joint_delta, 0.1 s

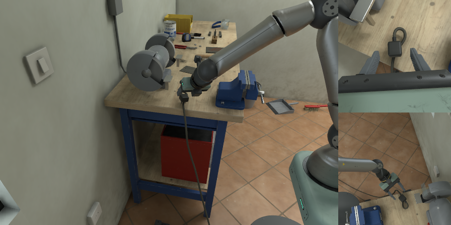R joints 48 26 42 112 -79 44 -69, 574 -227 972, 38 -54 -75, -88 -47 -11, 66. Torso joints 459. Base. Camera 468 617 1460, 18 -80 -57, -98 -21 0

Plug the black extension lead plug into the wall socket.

R489532476491456487532500
